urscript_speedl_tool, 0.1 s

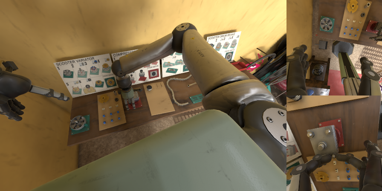R -98 609 369, 1 99 13, 18 13 -98, 9, tips 0 -15 130, 23 78 145, 0 12 131, -23 79 145. L -369 316 164, 0 100 0, 92 0 39, 126, tips 0 76 145, 23 -74 147, 0 -74 147, -23 -74 147. Base. Head -23 57. Camera 737, 0 84 54, 100 0 0

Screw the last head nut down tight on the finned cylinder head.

speedl(in_tool([0.000, 0.000, 0.000, 0.00, 0.00, 0.00]), a=5) # right
rq_move(216) # right
set_thumb([0.000, -0.024, -0.010]) # right
set_index([0.000, 0.104, -0.052]) # right
set_middle([0.000, 0.027, 0.000]) # right
set_ring([0.000, 0.103, -0.051]) # right
speedl(in_tool([0.000, 0.000, 0.000, 0.00, 0.00, 0.00]), a=5) # left
rq_move(0) # left
set_thumb([0.000, 0.000, 0.000]) # left
set_index([0.000, 0.000, 0.000]) # left
set_middle([0.000, 0.000, 0.000]) # left
set_ring([0.000, 0.000, 0.000]) # left
set_base([0.000, 0.000, 0.00])
set_head([0.00, 0.00])
